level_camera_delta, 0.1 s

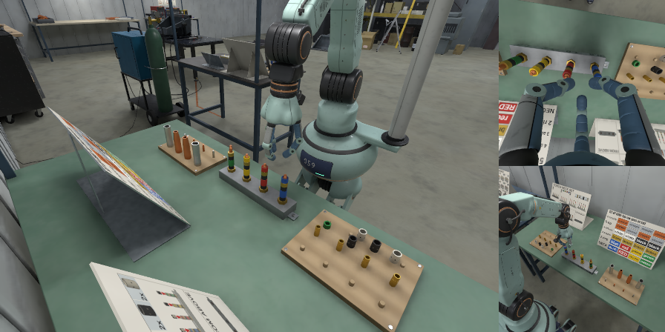R 76 325 547, -1 100 -1, 38 0 -92, 26, tips 0 -21 146, 19 10 146, -19 11 146. Base. Camera 496, 1 56 83, 100 -2 0

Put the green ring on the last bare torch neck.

R543510463499493499501t500501500i500500500m500500500 B500500500
